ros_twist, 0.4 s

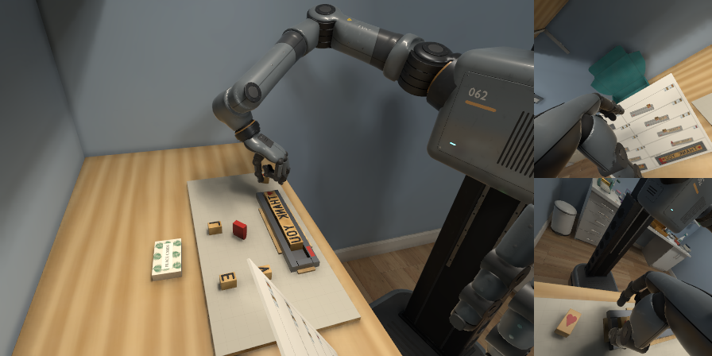R 413 -353 65, 0 0 -100, -68 73 0, 22, tips 17 20 123, 26 73 125, 6 44 74, -13 40 67. L 559 210 340, 0 0 -100, -100 0 0, 96, tips 17 13 122, 29 -106 123, 6 -107 125, -18 -107 121. Base. Camera 794 233 509, -45 -72 -53, -86 51 4

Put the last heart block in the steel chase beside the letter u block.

right_twist: {linear: {x: -0.042, y: -0.144, z: -0.008}, angular: {x: 0.00, y: 0.00, z: -0.25}}
right_gripper: {position: 0.022}
right_thumb: {thumb_x: 0.000, thumb_y: 0.000, thumb_z: 0.000}
right_index: {index_x: 0.000, index_y: 0.000, index_z: 0.000}
right_middle: {middle_x: 0.000, middle_y: 0.000, middle_z: 0.000}
right_ring: {ring_x: 0.000, ring_y: 0.000, ring_z: 0.000}
left_twist: {linear: {x: 0.000, y: 0.000, z: 0.000}, angular: {x: 0.00, y: 0.00, z: 0.00}}
left_gripper: {position: 0.096}
left_thumb: {thumb_x: 0.000, thumb_y: 0.000, thumb_z: 0.000}
left_index: {index_x: 0.000, index_y: 0.000, index_z: 0.000}
left_middle: {middle_x: 0.000, middle_y: 0.000, middle_z: 0.000}
left_ring: {ring_x: 0.000, ring_y: 0.000, ring_z: 0.000}
cmd_vel: {linear: {x: 0.000, y: 0.000}, angular: {z: 0.000}}
